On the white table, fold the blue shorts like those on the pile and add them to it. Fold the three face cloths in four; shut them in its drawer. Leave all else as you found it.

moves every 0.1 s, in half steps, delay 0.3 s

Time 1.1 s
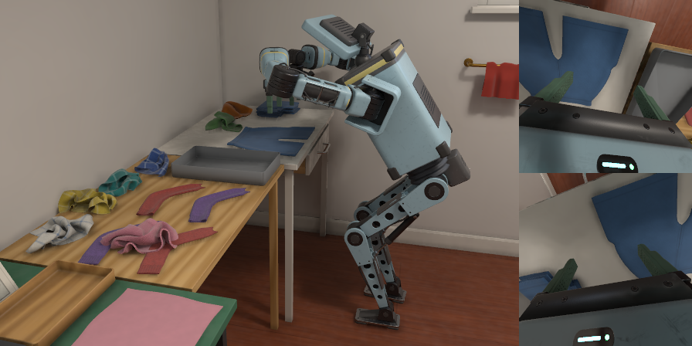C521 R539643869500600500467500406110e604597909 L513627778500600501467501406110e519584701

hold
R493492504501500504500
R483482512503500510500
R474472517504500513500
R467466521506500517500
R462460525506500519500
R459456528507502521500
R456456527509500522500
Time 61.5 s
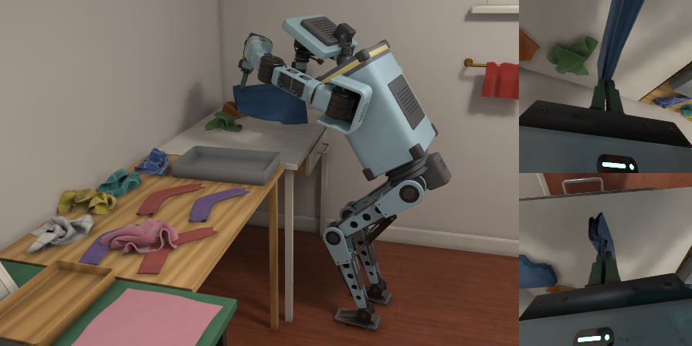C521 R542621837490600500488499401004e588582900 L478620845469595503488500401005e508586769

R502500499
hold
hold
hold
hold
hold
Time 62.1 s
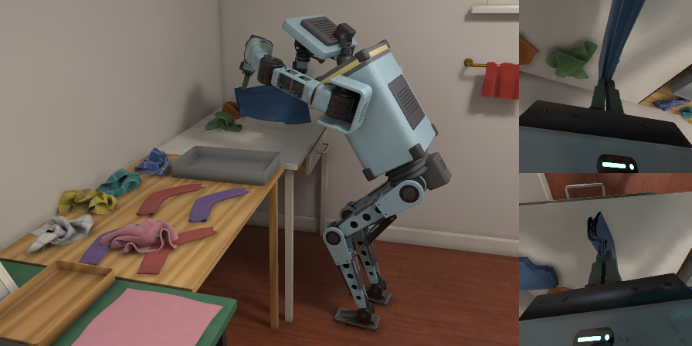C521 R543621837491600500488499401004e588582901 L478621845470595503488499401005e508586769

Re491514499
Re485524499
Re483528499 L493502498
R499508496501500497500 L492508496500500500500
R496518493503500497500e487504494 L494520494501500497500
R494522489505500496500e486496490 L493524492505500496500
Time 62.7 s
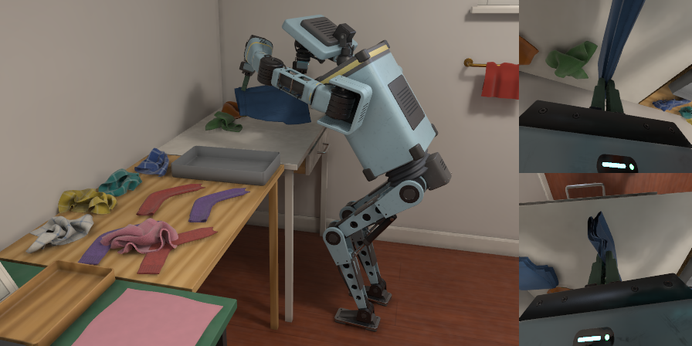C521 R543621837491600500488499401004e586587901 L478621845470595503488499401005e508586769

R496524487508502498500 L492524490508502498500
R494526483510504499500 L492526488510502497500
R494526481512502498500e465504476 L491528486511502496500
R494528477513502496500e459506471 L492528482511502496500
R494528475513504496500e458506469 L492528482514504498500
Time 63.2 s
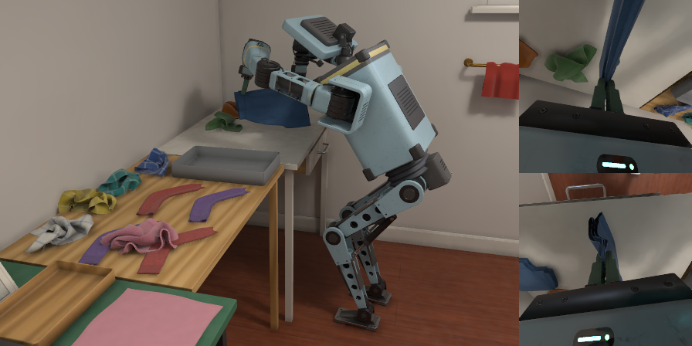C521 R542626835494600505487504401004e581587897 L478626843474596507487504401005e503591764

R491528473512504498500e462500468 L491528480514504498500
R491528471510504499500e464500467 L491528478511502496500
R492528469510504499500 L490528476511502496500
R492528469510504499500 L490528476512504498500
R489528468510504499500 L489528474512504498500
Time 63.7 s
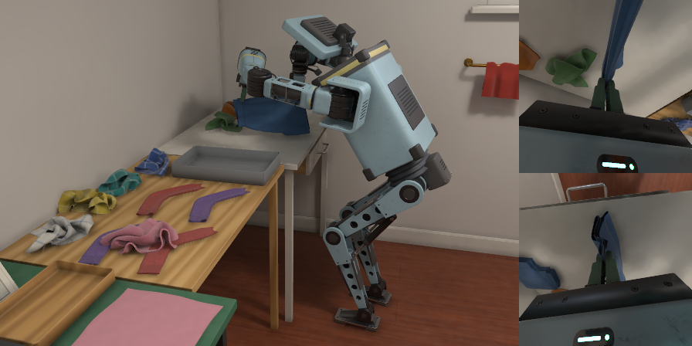C521 R540633829498599516485516402004e570588889 L476633839478596519484516402005e495597752

R489528466510504497500 L489526472511504496500
R490528463510502497500 L491528471511504496500
R490528463510502499500 L491528471512504498500
R491530465510504499500 L491528471514502498500
R489530466508504499500 L491528471513502496500e490522444
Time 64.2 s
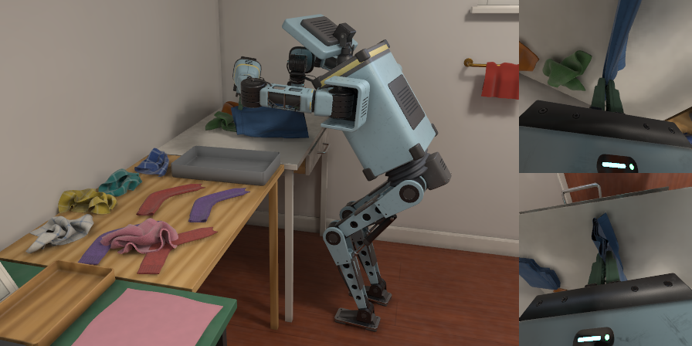C521 R538641820501597525482525405004e561589878 L474641832483594529482526405004e490605739

R489532468508504498500 L491530471511504496500
R489532468508504498500 L491532473511504496500
R490532470506502498500 L491532473511504496500
R490532470506502498500 L491532473510504497500
R491532471506504498500 L492530475510502497500
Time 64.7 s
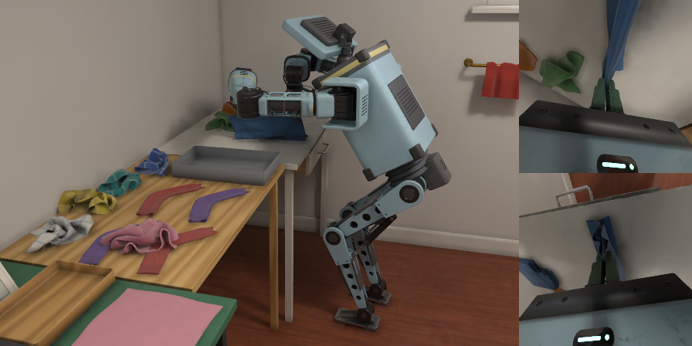C521 R536648811505594533480533408004e553592866 L472649825487591540480537409004e488612725

R493530471506504498500 L493528477511502496500
R493528473505502496500 L493528479511504496500
R492528475505502496500 L493528479509504495500
R490526476506502498500 L493528479507502496500
R493526477 L494526481508502498500
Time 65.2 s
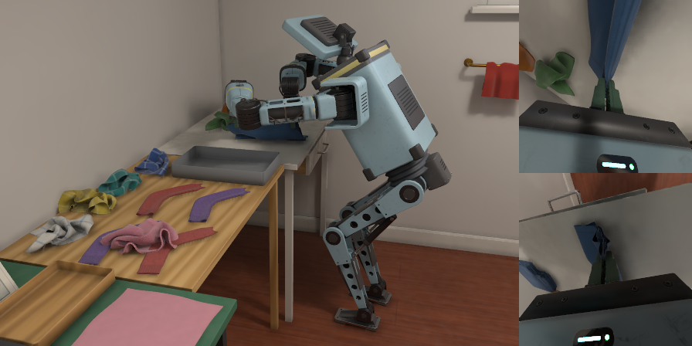C521 R533657803508592538479539410004e548597855 L470657818492587549479547414004e488620714

R493524477502502499500e493510471 L494524483508502499500
R493522479502502499500e493508473 L493520484508502499500
R494520481503502501500e494514475 L493520484508502498500e507512475
R493518484503500501500e495520478 L495520485506500498500
R497512490502500499500e497514484 L497510490
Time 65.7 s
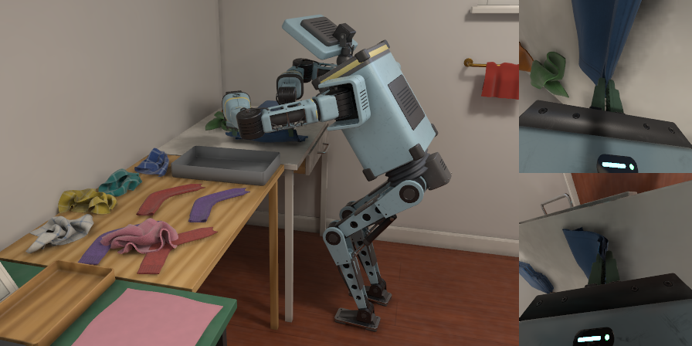C521 R531664797511590541478543412004e545601846 L468664813495583556478554419004e490625706

Re498510494 L499506496502500499500
R500500500 L500500500
hold
hold
hold
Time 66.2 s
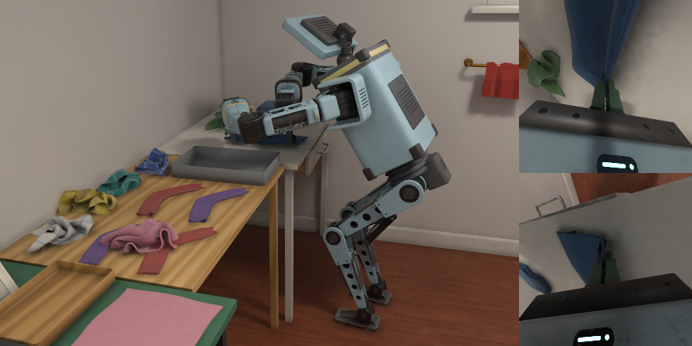C521 R530668794511590543477544413004e545604843 L467667810497581559479557421004e491627703

hold
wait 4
R502486508496500501500e503476510 L502488508494500502500
R505474515494498502500e508456525 L504474513490498503500
R504468520492498502500e512446530 L506466517489496504500
R507466521490498503500e515446533 L507466516487498504500e495480518
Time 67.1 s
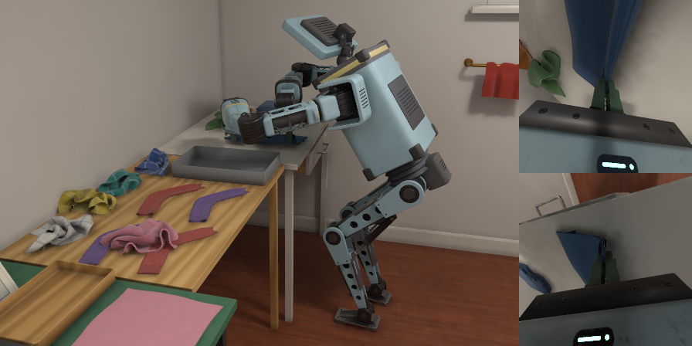C521 R530666794511590542477543413004e545602845 L467666810496581558478556420004e491626704

R507462523489498504500e518454543 L506462519485498505500e490470541
R509462527489498504500 L509466522482496504500e490464547
R507458529489496506500 L509456527483496506500
R509460529489496504500 L510460524481496506500
R508458531489498504500 L508458525481496506500
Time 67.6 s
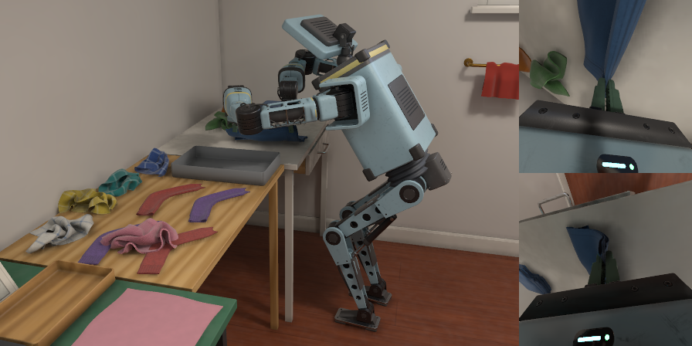C521 R532656801507594533478534408004e549590855 L469656816492588547479544413004e488618714

R509458535487498504500 L509458527481496506500
R511458534487496504500 L510456530483496506500
R512456536489496504500 L511456532484496507500
R510454539489496504500 L511454532484496507500
R511454541489496504500 L511452532485496507500
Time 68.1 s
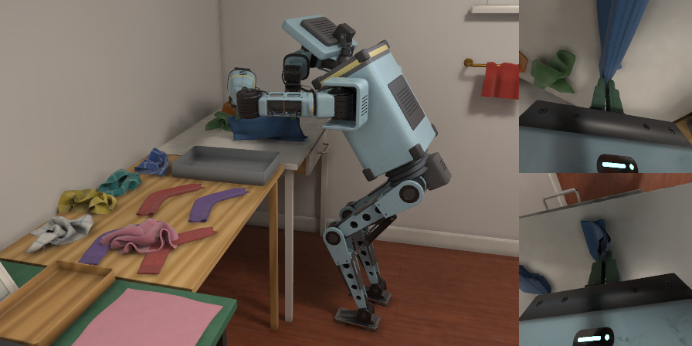C521 R535645810501598521480521404004e557585871 L472645823485594530480527406004e488607730

R513454540489496504500 L509454533485496507500
R513454540489496504500 L509456535485496507500e527456563
R514460542489496504500 L509458535485494507500e533458563
R514466542489496504500 L509462535486494509500e536468564
R514472542489496504500 L511474532487496506500e536472560
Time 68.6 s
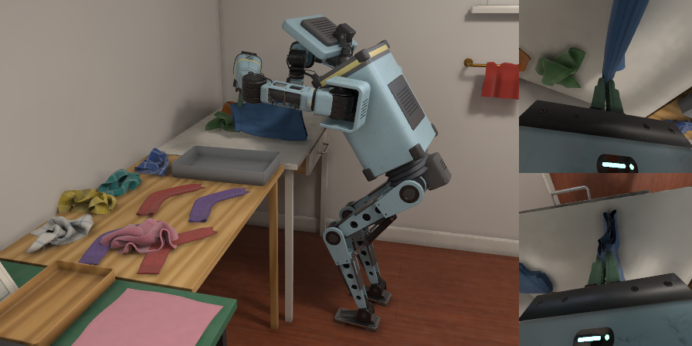C521 R538632821497599511483510402004e569583886 L475633832479596516483512402004e494596748

R512478542491496505500 L511478532489496506500e538478557
R512486542495494504500 L510486530492494509500e534486546
R512490542497494503500 L508490531497494509500
R512494542499494503500 L507494529501494508500
R512496542501494502500e542502524 L509496527500494506500
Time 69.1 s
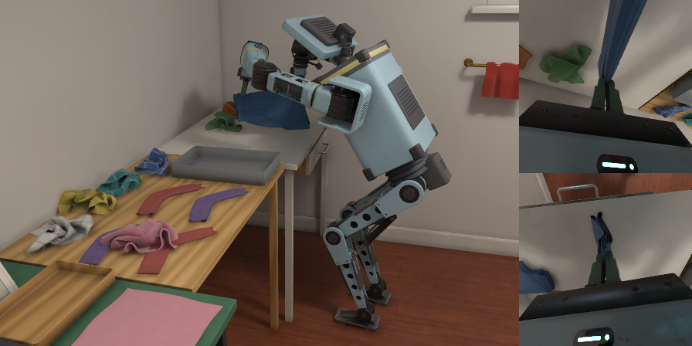C521 R541625833493600501487501401004e582584898 L478626841472596504487500401004e504589764

R510498539501494502500e538502521 L508498525500494506500
R509498535501494504500e533508519 L507498523500494506500
R507498521
L499500504
hold
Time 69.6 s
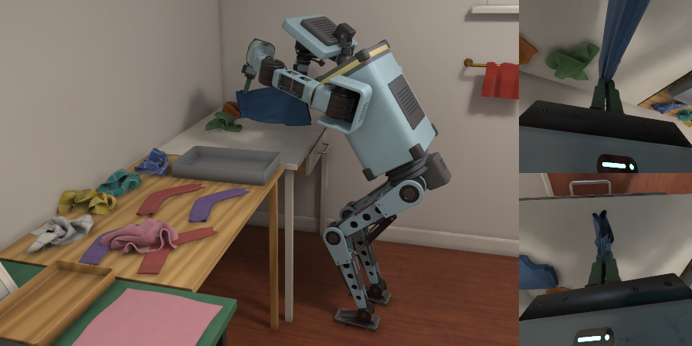C521 R544625844490599501493500400004e593587904 L480625849467594502493500400004e511588772

hold
L499500498501500502500
hold
L497500499
hold
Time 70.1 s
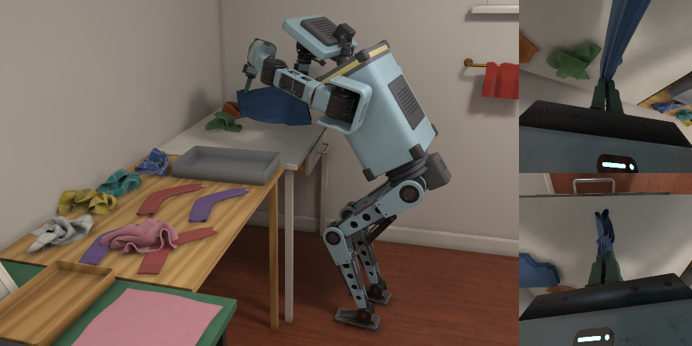C521 R544624844489599501493500400004e594587905 L481624849466594502493500400004e511588773

R498504494 L497504497502500499500
R495508485503502497500 L494510487504502499500
R492512475505502496500 L491514480506504498500
R490514470505502496500 L490516476505504496500
R489516468505504496500 L491516473505502496500
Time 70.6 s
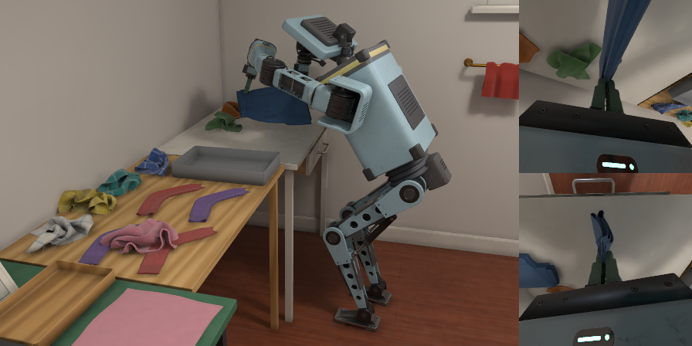C521 R544625843490600502492501400004e592587904 L480625848467594504493501400004e509589770

R489514468507504496500 L491516473508502498500
R488512464507502496500 L490514470509504495500
R488512462508502498500 L489514466508504493500
R489512459508504498500 L489512466509504495500
R488510458508504498500 L491512465509504495500
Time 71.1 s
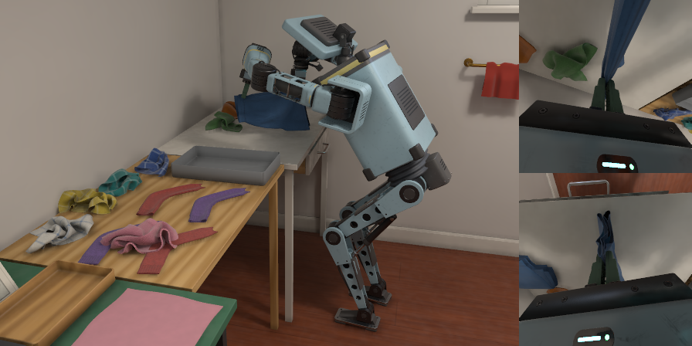C521 R541629834495600508490508401004e580585896 L478629841470595511490508401004e500592759

R488512456508504498500 L488514464508504493500e476512445
R487514454508504499500 L488514464510504492500
R487514454508504499500 L488516464511506494500
R487516454508504498500 L488518464511506494500
R487518454506506498500 L488518464513506494500
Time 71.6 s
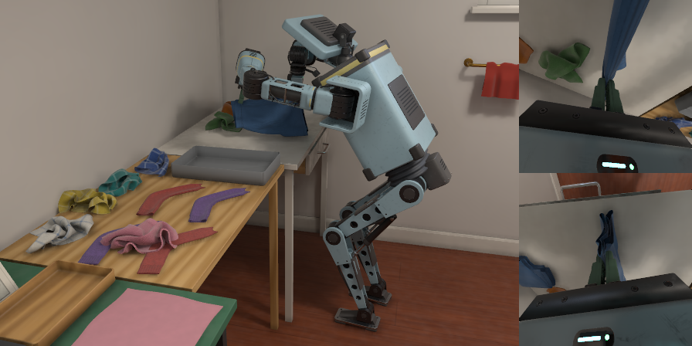C521 R537633822497599516486516402004e568582884 L474633831476595521487518403004e492596744

R487520454506506498500e468492445 L490520463513506494500
R487520454508506498500e468498445 L491522465513506494500
R487522454508504498500e467506443 L491522467513506494500
R488526458506504498500e471510449 L489526468513506494500
R490528461505504496500e476508451 L490528470513506494500
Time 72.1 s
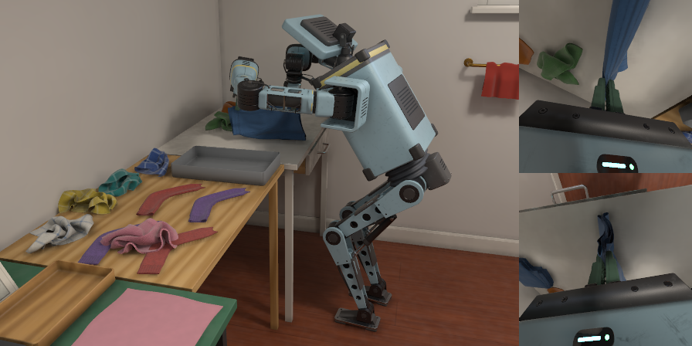C521 R534638809501597523482523404004e558581870 L471638821482593533482530406004e488604728

R490532463505504496500 L493532471513506494500
R490534463503504497500 L493538471513504494500
R489536466503504497500 L491538471513504494500
R490538470 L494538475513504494500
R491540473502502499500 L493538479511504496500e508524460
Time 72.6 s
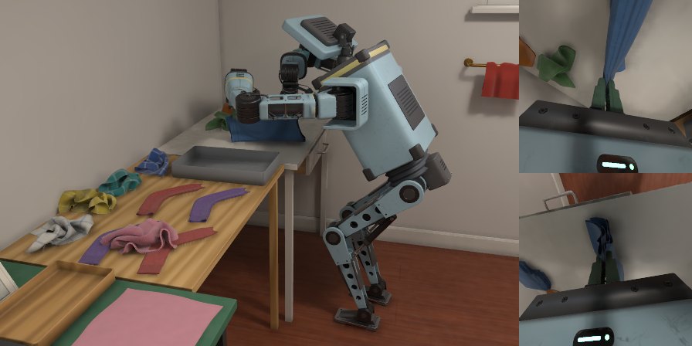C521 R531646798505596528479528406004e551585856 L469647812490589544480542411004e488613713

R493540477501504497500 L494540483510504497500e508522466
R494538481 L495540485510502497500e508524472
R495536485502502499500 L495540485508502498500
R495536485 L496534489508502498500
R496536487e492534488 L497534490508500498500e505514488
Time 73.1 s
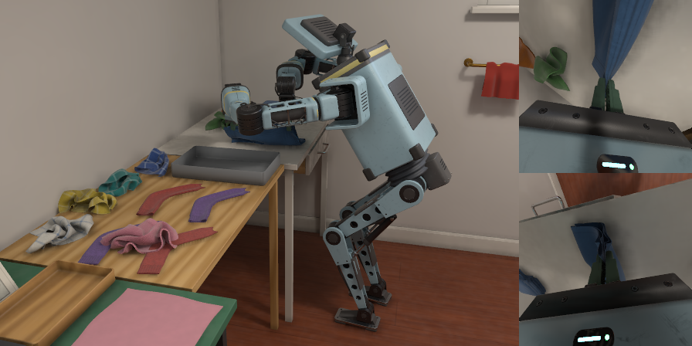C521 R529657791508595529477530408004e547591848 L467657807495584554479551417004e490620703

R497534490e494540494 L498534492506500498500e508520485
R496530493e494536496 L498532494506502498500e507522489
R498522494500502500500 L499524496
R499510498 L499512498
R500502500
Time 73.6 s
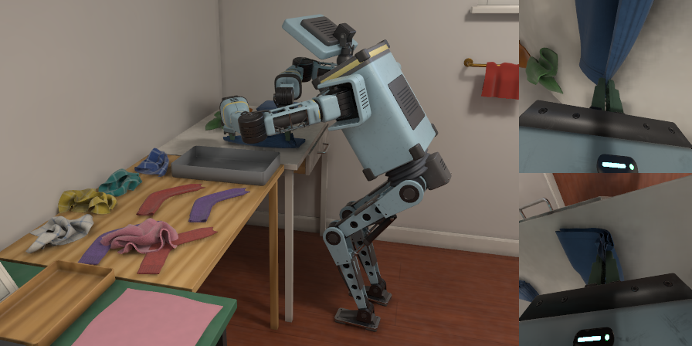C521 R527667788508595530476531408004e545600844 L466667804497581559479557421004e492626698

hold
L500500500
R499500498498500501510 L499500498500500500510
R498500494494500502507 L498498494498500501507
R497498490492500502515 L497496490496500501515
R496496489490500503500 L496496487492500502500
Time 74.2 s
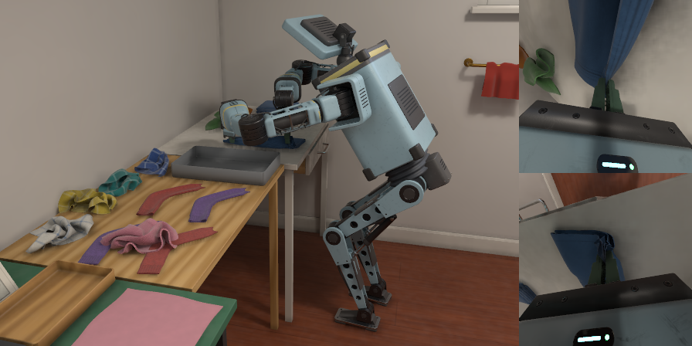C521 R527668787508595529476530408010e545601844 L466668804497581559479557421010e492626698

R494496487489500504528 L495496485490500501519
R493496485487500504500 L496494487492500501500
R496498487487500504512 L496496487492500502511
R496498487489500504500 L496496487492500502500
R497498490492500502500 L496496489494500502500
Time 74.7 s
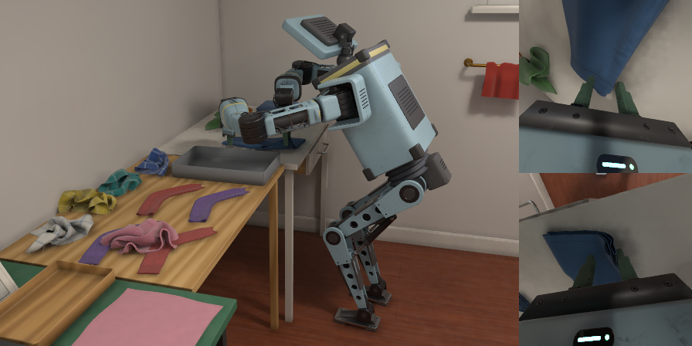C521 R526667784505598520475520405040e545602846 L464667801496584554478552417040e492624698

R498498494
hold
hold
hold
R498486494494500502500 L499486498492500501503
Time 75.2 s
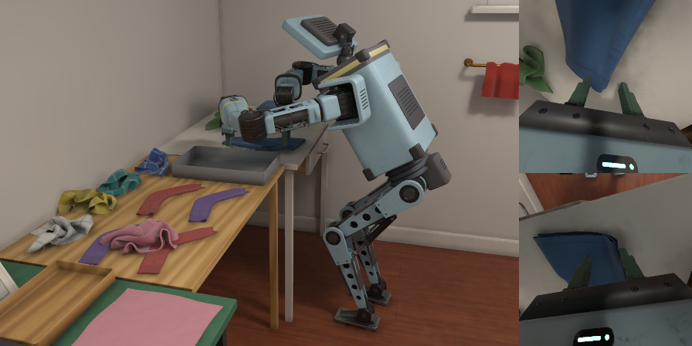C521 R525666782503599514474514404050e545603848 L464666798495586550477548415050e492623697

R496470489490500503503 L498470494484500503500
R496460489488500502500 L498460492480500504500
R497460490488498502500 L499460490478500505500
R496460495489498504500 L496460489477500506500
R497462499489496504505 L496460489477500506503
R500464506492492501500 L498460488481500506500e495464518
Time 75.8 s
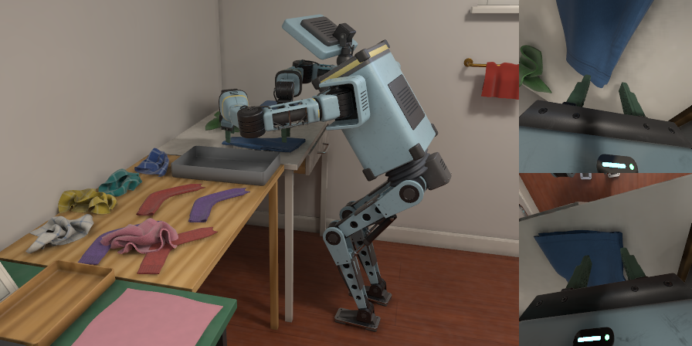C521 R525660780502600506474507404053e546601850 L463660797493592540476537410053e490617702

R503466516497486499500 L501462485487502504500e498466507
R505468530500484500500 L504464480488502502500
R509470541500484500505 L507466477488502502500
R512470555500484500500e521482552 L510466478489502504500
R515472565500484500503e527482558 L513468475489502504503e501486496
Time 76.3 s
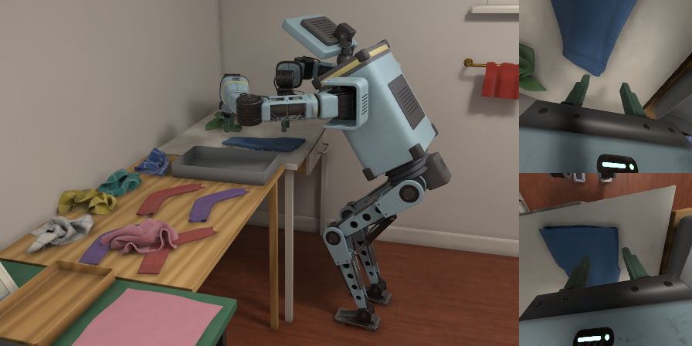C521 R525650782500600500483500402058e548597856 L463649793489597523474520405056e488608706

R517476572500484500500 L514472472489502504500e502478493
R517480579500484500500 L515478470488500502504e504478486
R518482580500486500500 L515478470488500502500
R520490580501486497504 L516486472490502501500
R518492576501488497500 L515488474492502502500
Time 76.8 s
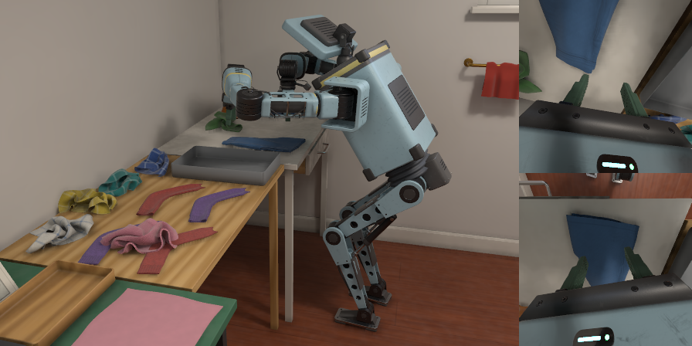C521 R528642799499600499498499400066e556594873 L466641786485598513472508404060e489602704

R515494567500490500500 L513490475492500502500
R509498539 L508494485
R502500514
R500500500
hold
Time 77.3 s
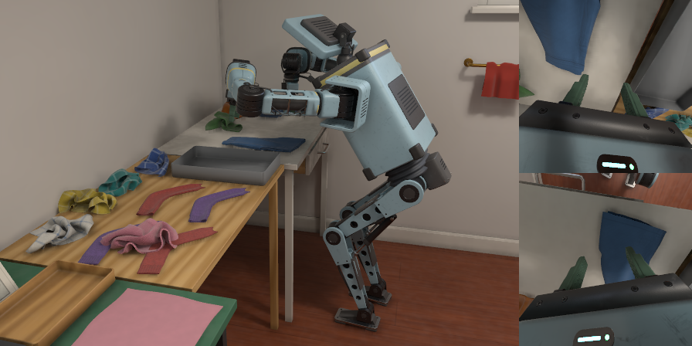C521 R533640819500600499509499400070e567596888 L470637779483598505472500404060e490600701

hold
hold
R492502496501492502500 L501498496
R485502492499484503500 L501496491
R482504489499480503500 L503496489
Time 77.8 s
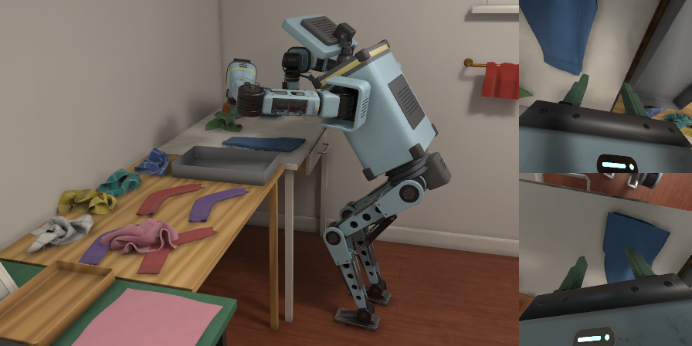C521 R533640820500600500509500400070e567595888 L470637778484599505472500404060e490600701

R480506490497478505500 L503496489
R477508488497476505500 L504494486
R475510489497474505500 L505494484500502500500
R475512487497472505500 L506494481
R474514485497470505500 L506494479
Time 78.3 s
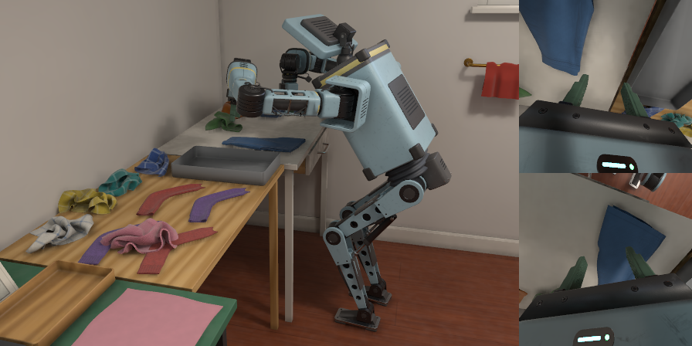C521 R528641817497600498528499404070e565598886 L471636775484599505472500404060e490600698

R472516486498470507500 L508492479
R472520486498470507500 L507492477
R472520484497470505500 L509492476
R470520485496468506500e490514489 L511494475
R472522484496468508500e494514494 L510492474
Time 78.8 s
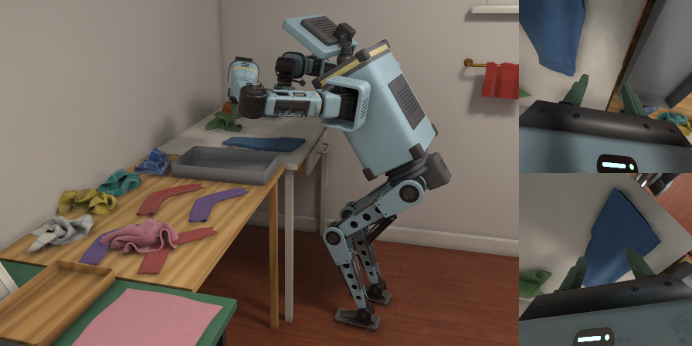C521 R521645813493600494554499416070e562602883 L473634770483598505471500404060e492600693

R470524485498468507500e490516489 L510492472
R470524485497470505500e489516487 L511490469
R468526485495470504500 L515490468
R468530485495470504500 L515490468
R470534487497470503500 L514492466
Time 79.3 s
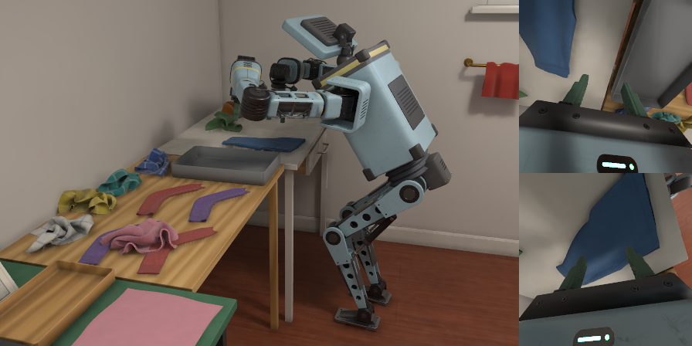C521 R512652809490599488577500436070e559606880 L476632762483599505471500404060e495600686

R476534485497474503500 L515492470
R485536486496478501500 L513496477
R490540489498486501500 L512498484
R492544490 L511500488
R495546491 L508500491
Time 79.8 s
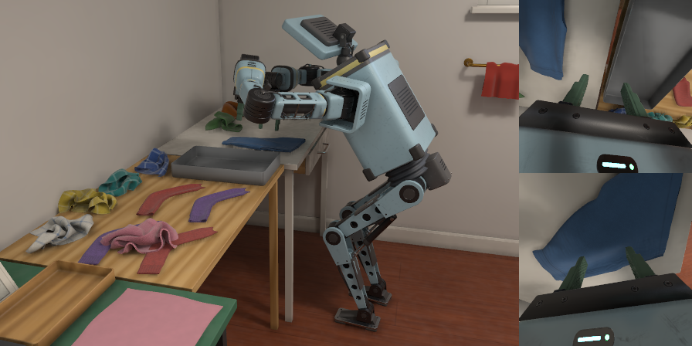C521 R505661805492598482591500458070e556613876 L480629754483598505471500404060e499600678

R498542494 L506500494
R499524498
R500508500
hold
hold
